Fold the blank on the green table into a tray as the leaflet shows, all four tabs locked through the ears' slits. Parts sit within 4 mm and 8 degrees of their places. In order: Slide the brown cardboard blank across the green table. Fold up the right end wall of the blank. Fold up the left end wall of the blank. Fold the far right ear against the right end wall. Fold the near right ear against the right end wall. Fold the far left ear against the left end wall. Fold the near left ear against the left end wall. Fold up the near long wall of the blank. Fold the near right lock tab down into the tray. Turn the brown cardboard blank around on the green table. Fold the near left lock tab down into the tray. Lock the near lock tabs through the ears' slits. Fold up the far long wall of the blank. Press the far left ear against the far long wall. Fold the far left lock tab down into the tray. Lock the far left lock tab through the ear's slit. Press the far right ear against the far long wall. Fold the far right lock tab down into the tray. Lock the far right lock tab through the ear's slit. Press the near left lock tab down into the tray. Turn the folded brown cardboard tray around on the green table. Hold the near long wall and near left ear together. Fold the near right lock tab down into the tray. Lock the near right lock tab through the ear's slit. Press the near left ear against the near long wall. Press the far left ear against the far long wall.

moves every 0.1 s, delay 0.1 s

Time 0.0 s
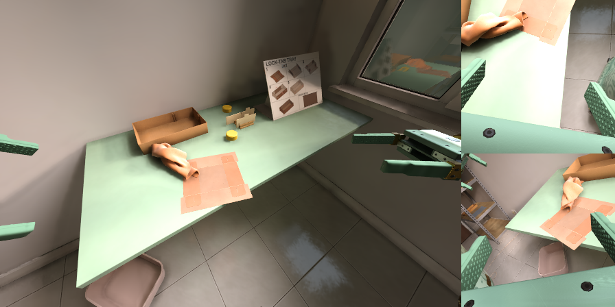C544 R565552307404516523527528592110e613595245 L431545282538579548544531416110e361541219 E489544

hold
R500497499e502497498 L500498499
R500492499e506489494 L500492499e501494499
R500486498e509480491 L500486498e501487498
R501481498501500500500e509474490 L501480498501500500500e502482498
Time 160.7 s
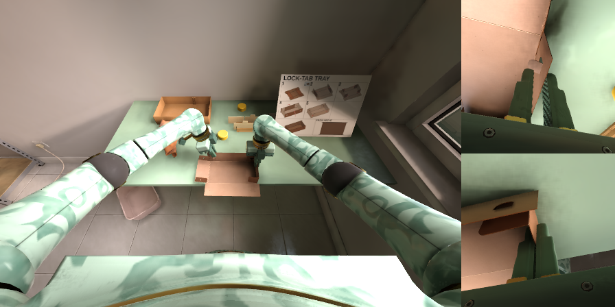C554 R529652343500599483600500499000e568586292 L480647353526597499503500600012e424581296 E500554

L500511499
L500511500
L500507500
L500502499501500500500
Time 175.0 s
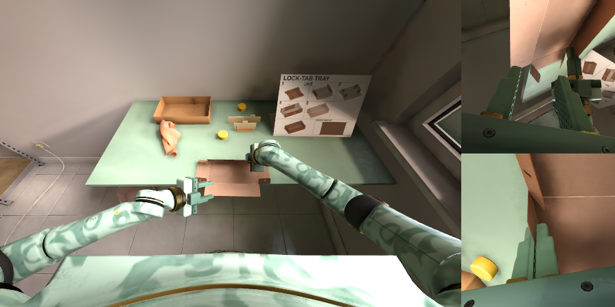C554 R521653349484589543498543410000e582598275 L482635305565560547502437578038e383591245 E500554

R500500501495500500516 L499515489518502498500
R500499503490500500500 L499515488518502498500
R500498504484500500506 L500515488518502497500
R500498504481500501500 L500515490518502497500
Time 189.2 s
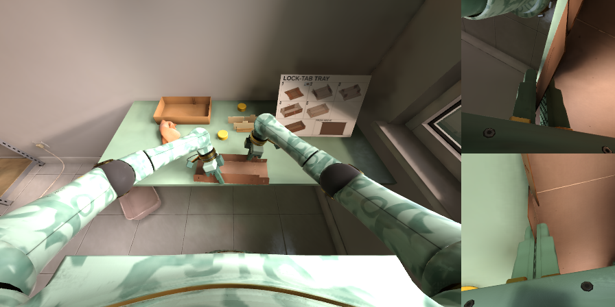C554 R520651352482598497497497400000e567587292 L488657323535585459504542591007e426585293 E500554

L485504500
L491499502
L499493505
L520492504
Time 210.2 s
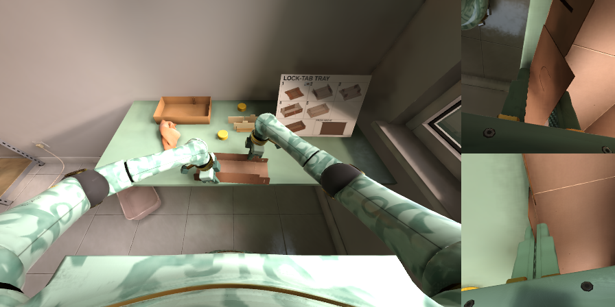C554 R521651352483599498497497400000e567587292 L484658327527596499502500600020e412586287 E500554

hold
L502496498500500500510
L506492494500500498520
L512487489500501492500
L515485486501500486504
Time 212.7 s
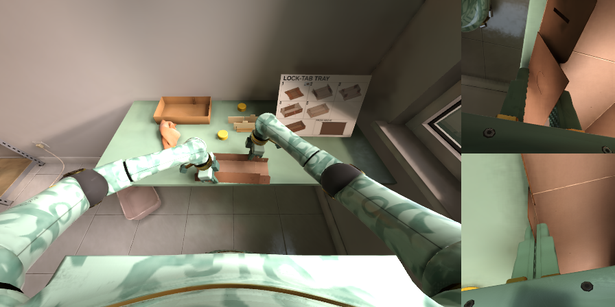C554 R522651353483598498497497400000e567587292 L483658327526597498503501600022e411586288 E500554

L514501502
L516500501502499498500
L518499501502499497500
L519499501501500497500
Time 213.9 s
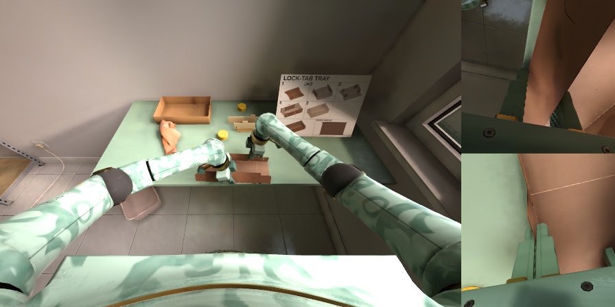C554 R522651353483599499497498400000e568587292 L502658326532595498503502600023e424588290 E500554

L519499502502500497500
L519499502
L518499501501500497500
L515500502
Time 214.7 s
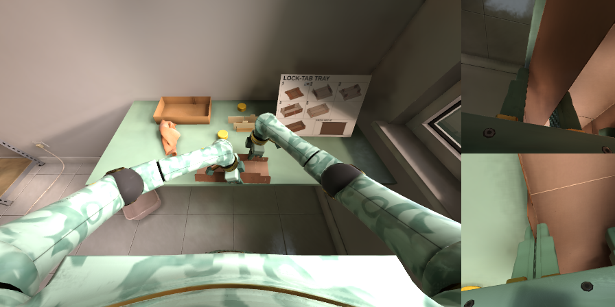C554 R521651353483599499498498400000e568587291 L509658326535594497503502600022e431589290 E500554

L482500504502500502500
L481500503
L482500503501500502500
L481500502
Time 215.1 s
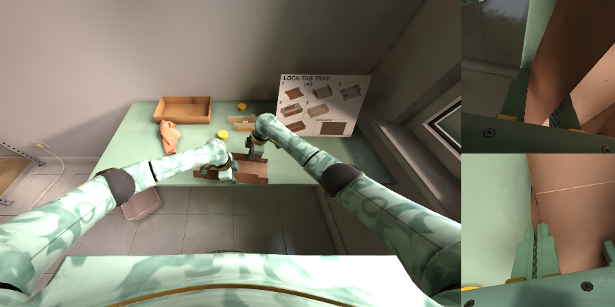C554 R521651352483598498497498400001e567587291 L502658327533594498503501600021e426589290 E500554

L482500502501500502500
L482500502501500502500
L482500503501500502500
L482500503501500502500
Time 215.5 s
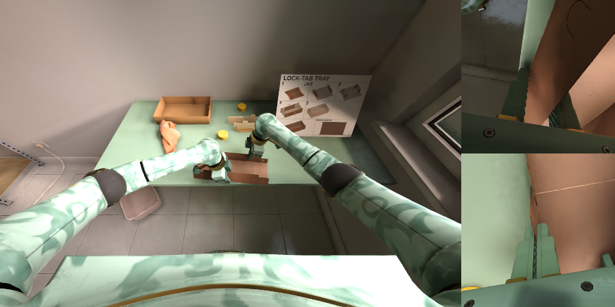C554 R521651352483598498496498400001e567587292 L496658327531595499503501600021e421588289 E500554

L482499502501500502500
L482499502501500502500
L483500502501500502500
L485500502500500502500
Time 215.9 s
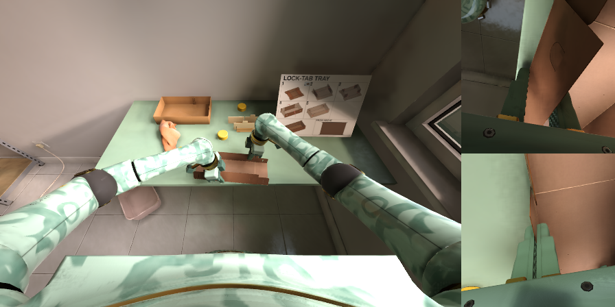C554 R521651352483598498496497400001e567587292 L488658328529596499503500600021e416587288 E500554

L486500501
L487500502501500501500
L492500501501500501500
hold
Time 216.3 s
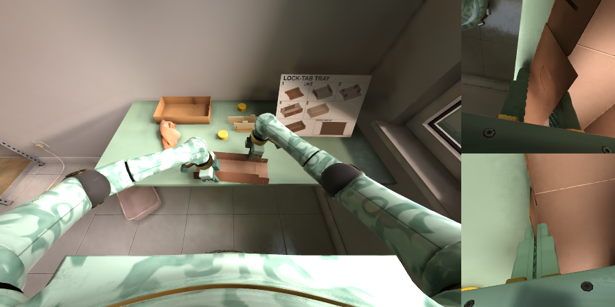C554 R521651352483599498496497400001e567587292 L483658328527596499503500600021e412586287 E500554

hold
hold
L504496495500500500509
L509491489500500498519
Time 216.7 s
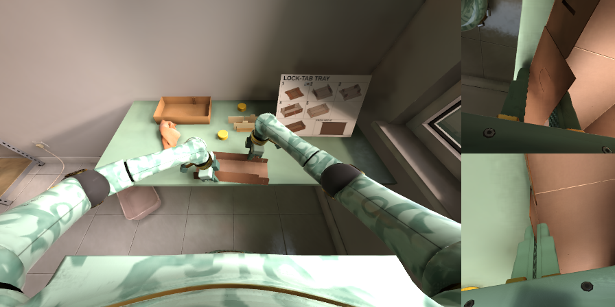C554 R521651352483599498497497400000e567587292 L483658328526596499503500600023e412586287 E500554

L514487486498500492500e491498497
L516485486497500486504
L515488491501500485500
L512493494506500488500
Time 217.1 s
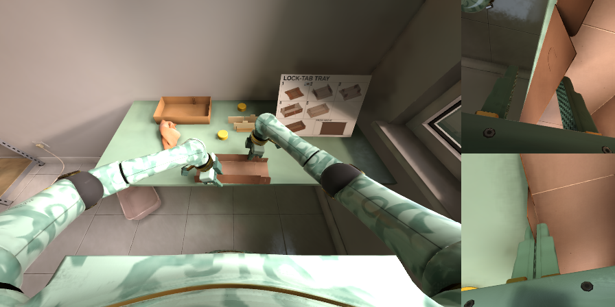C554 R521651352483598497498497400000e567587292 L489652323539592497503502600044e409586286 E500554

L507497497505500493500
hold
L501500500
hold
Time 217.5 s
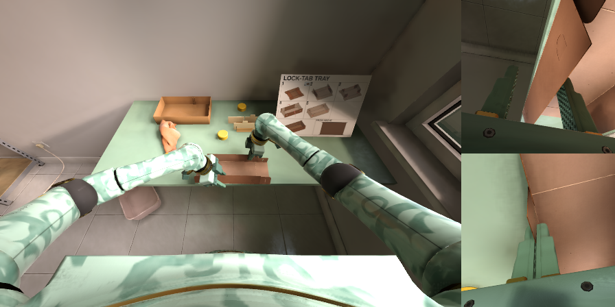C554 R521651352483598497498497400000e567587292 L491651322547588502502497600044e406588282 E500554

L498500500500500502492
L489501500499500508500
L479501500497500515485
L476501501498500519500
L479501500501500518487
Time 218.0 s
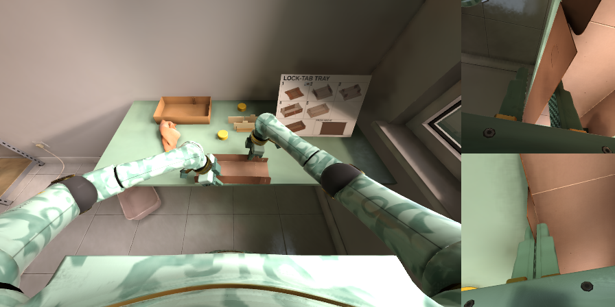C554 R521651352483598497498497400000e567587292 L487652322537593500503499600022e406586285 E500554

L487500499502500513500
L493500499501500508500
L498499500501500504500
hold
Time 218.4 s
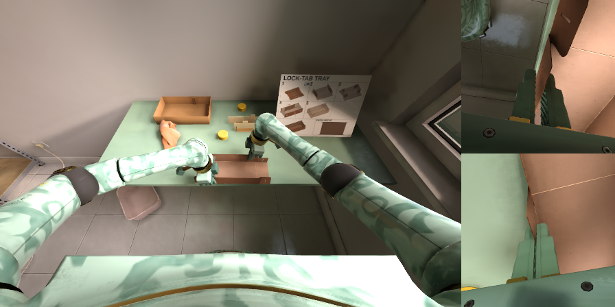C554 R521651352483598497498497400000e567587292 L481652322519598502503498600008e408583288 E500554

hold
L499500500500500500492
hold
L500500499
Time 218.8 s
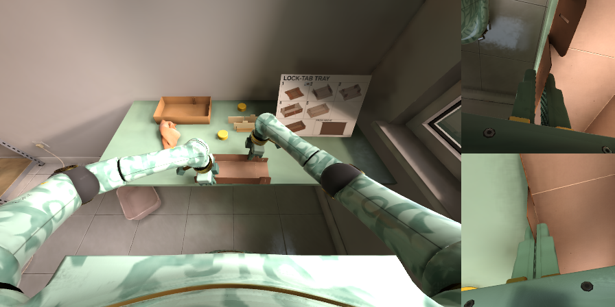C554 R521651352483598497498497400000e567587292 L481652322517598503503497600004e408583288 E500554

L500500499
hold
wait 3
R500500500500500500512
hold
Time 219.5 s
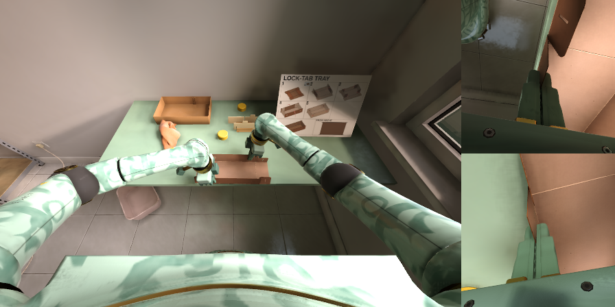C554 R521651352483598497498497400000e567587292 L481652322518598503503497600000e408583288 E500554

hold
hold
R498501498501500503508
R496505496503500508500
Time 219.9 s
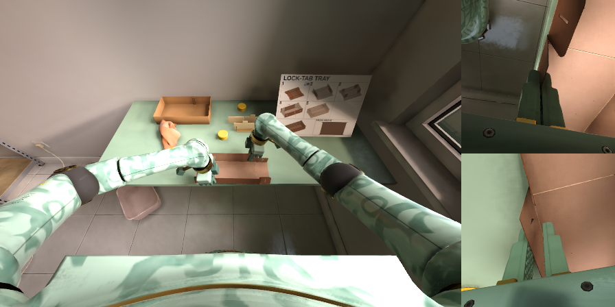C554 R521651352483598497499497400020e567587292 L481652322518598503503497600000e408583288 E500554

R495509495504501509500
R496511494
R497509495
R498504498
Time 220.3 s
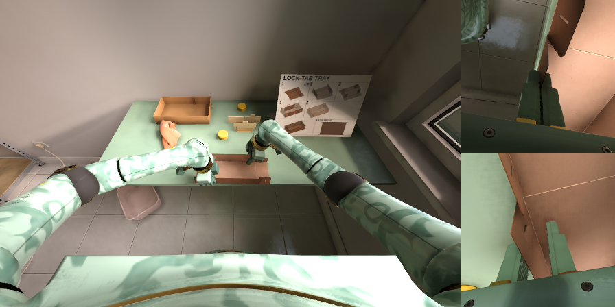C554 R519655350474596501498500400020e570591288 L481652322518598503503497600000e408583288 E500554

hold
hold
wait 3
R500501496
R500501493
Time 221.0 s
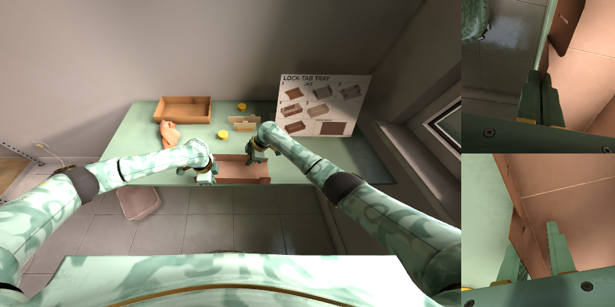C554 R519656350474597501498500400020e570591287 L481652322518598502503497600000e408583288 E500554

R500501491
R499501491
R494500493500499501500
R489500496499499502500
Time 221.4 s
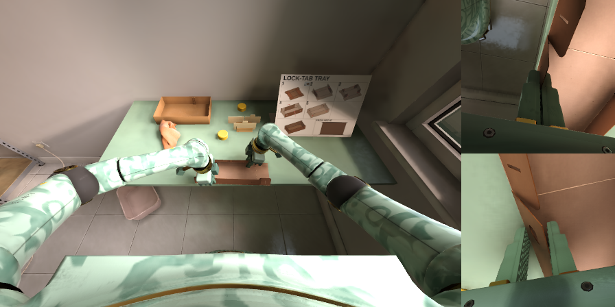C554 R519656347474597501498501400021e572592286 L480652322518598502504497600000e408583288 E500554

R485501498
R484501498499500502500
R482501498
R481501498499500503500
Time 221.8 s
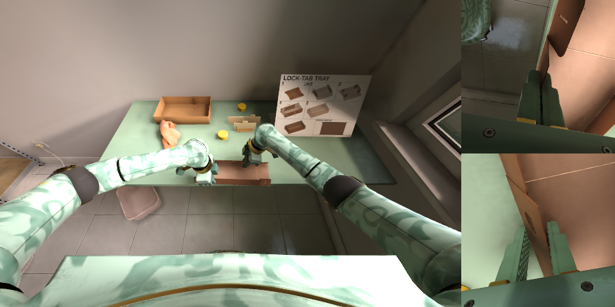C554 R515656347473596502498501400022e569592286 L480652321518598501504498600000e408583288 E500554

R480501497
R479501497498499503500
R479502498498499503500
R480502498499500503500
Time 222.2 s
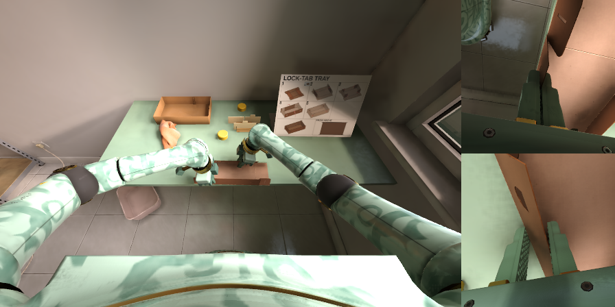C554 R508656348471596502498501400022e565592287 L480652321517599501503498600000e408583288 E500554

R480501497499500503500
R480501497 L502500502501500500500
R480502497499499502500
R480501497499499503500 L502500502
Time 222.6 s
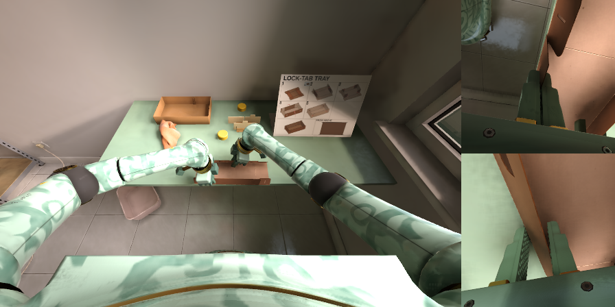C554 R501656348468595502498502400022e560592288 L480652322517599501503498600000e408583288 E500554

R480501497
R480501497498500503500
R481502497498500503500
R484502497
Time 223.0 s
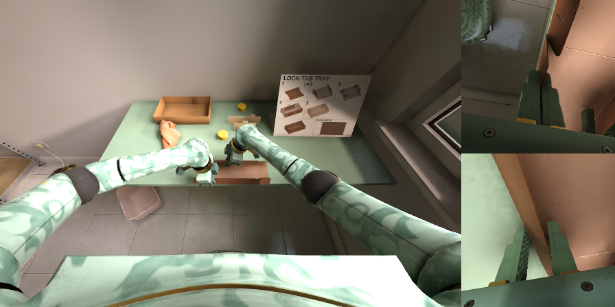C554 R494656348466594502498502400022e555590289 L480652322517599501502499600000e408583288 E500554

R495502496
R505502495
R512502495498499500500
R516502496498499498500
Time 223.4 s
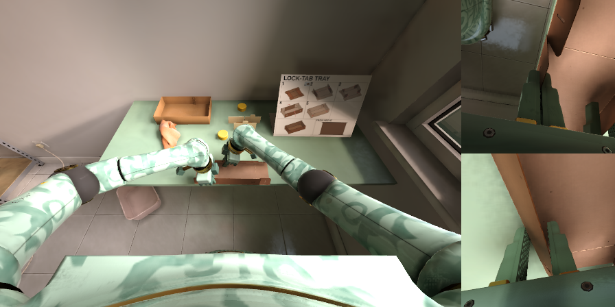C554 R492656348464593502498502400021e554590289 L481652321517599501503499600000e408583289 E500554

R518502497
R518502497499500498500
R519501497499500498500
R519501498499500498500
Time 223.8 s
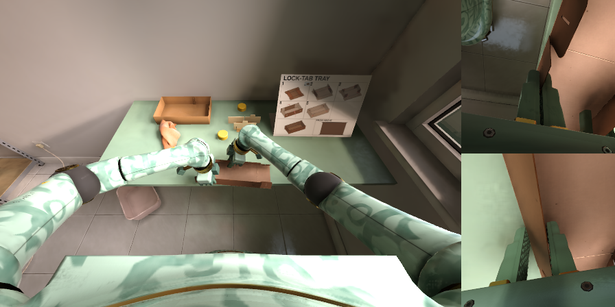C554 R498656347466594502499501400021e558592288 L481652321517599501505498600001e409583289 E500554

R519502498499500498500
R518502498499500497500
R518501498
R518501498499500498500
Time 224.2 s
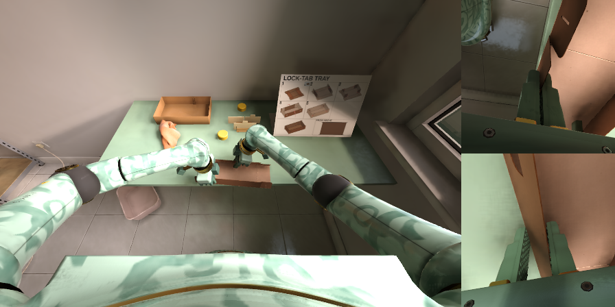C554 R505656347468595501498501400021e563593287 L481652322517599501505498600001e408583289 E500554

R518501498499500498500
R518501498499500498500
R517501498499500498500
R516501498500500498500
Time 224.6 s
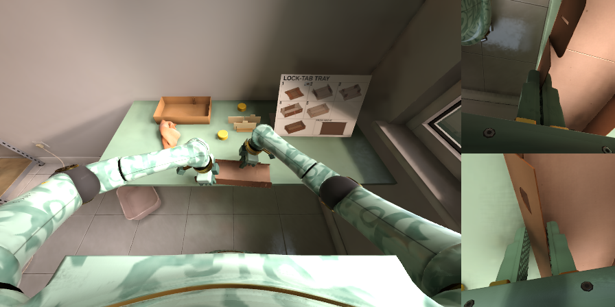C554 R512656346471596501498501400021e568593286 L481652322517599501505498600001e408583289 E500554

R515501498500500498500
R512501498499500498500
R508501499
hold
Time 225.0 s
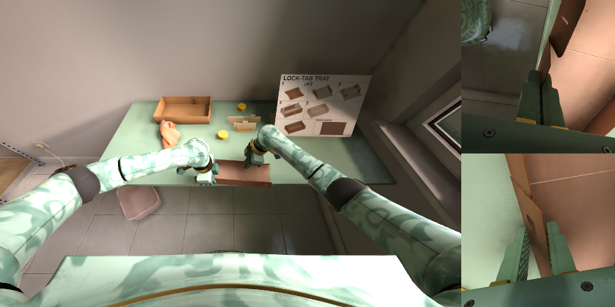C554 R518656346473596501499501400021e572593285 L481652322517599501505498600001e408583289 E500554

R501500499
hold
R500499500500500500509
R498497504
R497494508500500500517
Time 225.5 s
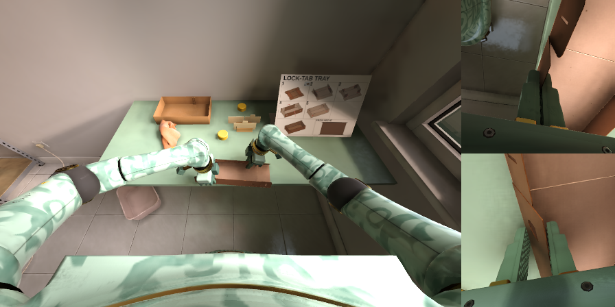C554 R519656346473596501499501400025e572593285 L481652322517599501505498600000e408583289 E500554

R498489511500500498500
R501486511500500495500
R502488509500500495500
R502492507500500497500
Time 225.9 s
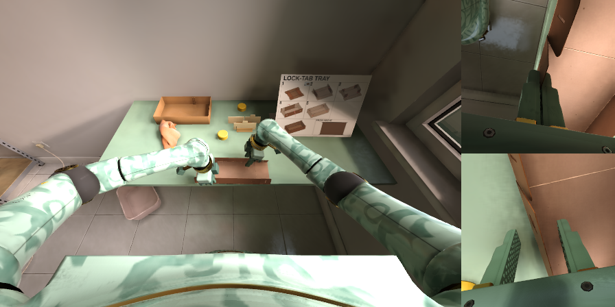C554 R518652350476597501499500400042e570590288 L481652322517599502503497600000e408583288 E500554

hold
R501499501500500499503
R500500500
hold
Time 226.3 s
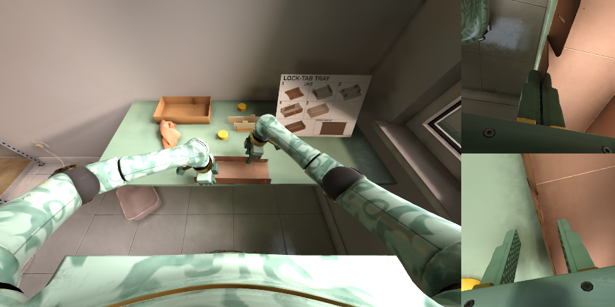C554 R519651352479598501499500400045e568588290 L481652322517599502503497600000e408583288 E500554

hold
hold
R500497499498500500475
R500496499496500500462
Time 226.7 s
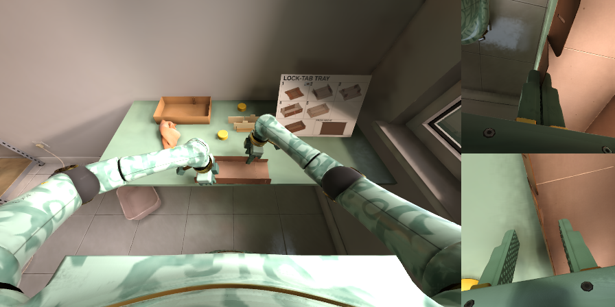C554 R519651352480598500499500400045e568588290 L481652322517599502503497600000e408583288 E500554

R500497500496500500500
R500499500496500500500
R500499500
hold
